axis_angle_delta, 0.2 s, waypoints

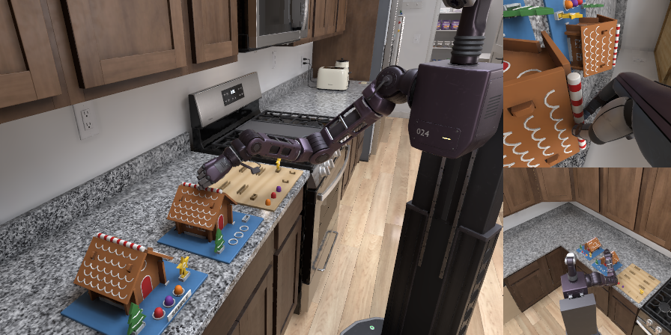R 585 -435 1070, 36 -65 -67, 87 49 0, 3, tips 13 28 105, 13 50 106, 5 37 56, -8 35 50, -18 34 45. Base. Camera 995 409 1544, -53 -75 -41, -81 58 -1

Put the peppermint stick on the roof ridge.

position: 0.0 0.0 0.0; gripper: 0.7; thumb: 0.1 -0.4 0.0; index: 0.0 0.4 0.0; middle: 0.0 0.0 0.0; ring: 0.0 0.0 0.0; little: 0.0 0.0 0.0
base: 0.0 0.0 0.0
